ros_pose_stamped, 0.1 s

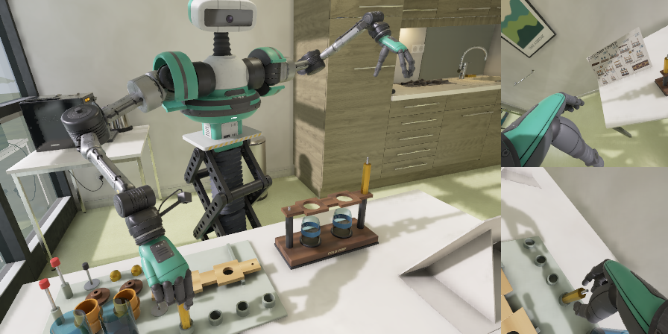R 504 -463 846, -1 0 -100, 100 6 -1, 20, tips 15 22 124, 15 72 125, 6 43 74, -10 40 66, -22 39 59. L 410 489 1205, 0 0 -100, -100 1 0, 96, tips 15 12 123, 21 -106 124, 4 -106 125, -13 -107 122, -28 -104 102. Base. Camera 952 -597 1309, -74 55 -38, 62 79 -5
right_pose: {position: {x: 0.5038, y: -0.4634, z: 0.8455}, orientation: {x: -0.684, y: -0.729, z: 0.004, w: 0.004}}
right_gripper: {position: 0.0202}
right_thumb: {thumb_x: 0.0149, thumb_y: 0.0222, thumb_z: 0.1244}
right_index: {index_x: 0.0155, index_y: 0.0716, index_z: 0.1253}
right_middle: {middle_x: 0.0062, middle_y: 0.0433, middle_z: 0.0739}
right_ring: {ring_x: -0.0102, ring_y: 0.0401, ring_z: 0.0659}
right_little: {little_x: -0.0216, little_y: 0.0387, little_z: 0.0594}
left_pose: {position: {x: 0.4103, y: 0.4891, z: 1.2053}, orientation: {x: 0.704, y: -0.710, z: -0.002, w: 0.002}}
left_gripper: {position: 0.0960}
left_thumb: {thumb_x: 0.0151, thumb_y: 0.0120, thumb_z: 0.1231}
left_index: {index_x: 0.0211, index_y: -0.1057, index_z: 0.1242}
left_middle: {middle_x: 0.0040, middle_y: -0.1062, middle_z: 0.1253}
left_ring: {ring_x: -0.0125, ring_y: -0.1069, ring_z: 0.1216}
left_little: {little_x: -0.0281, little_y: -0.1044, little_z: 0.1022}
base: {forward: 0.0000, left: 0.0000, turn_left: 0.000}

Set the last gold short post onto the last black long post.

right_pose: {position: {x: 0.5039, y: -0.4634, z: 0.8405}, orientation: {x: -0.684, y: -0.729, z: 0.004, w: 0.004}}
right_gripper: {position: 0.0199}
right_thumb: {thumb_x: 0.0151, thumb_y: 0.0225, thumb_z: 0.1244}
right_index: {index_x: 0.0151, index_y: 0.0718, index_z: 0.1255}
right_middle: {middle_x: 0.0062, middle_y: 0.0440, middle_z: 0.0744}
right_ring: {ring_x: -0.0102, ring_y: 0.0401, ring_z: 0.0660}
right_little: {little_x: -0.0212, little_y: 0.0385, little_z: 0.0594}
left_pose: {position: {x: 0.4103, y: 0.4893, z: 1.2052}, orientation: {x: 0.704, y: -0.710, z: -0.002, w: 0.002}}
